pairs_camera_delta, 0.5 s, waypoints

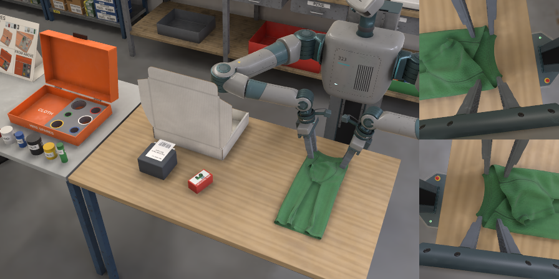R 431 53 1983, 24 80 55, -45 60 -66, 37. L 552 91 1934, -19 66 73, 45 -60 66, 40. Base. Camera 2183, -3 -75 -66

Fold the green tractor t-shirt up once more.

R: position x=-3 y=+5 z=-2 rotation rx=+0.1 ry=+0.0 rz=-0.1 grip=-16 | L: position x=-2 y=+5 z=-2 rotation rx=-0.1 ry=-0.1 rz=+0.1 grip=-19 | base forward=+0 left=+0 turn_left=+0.0
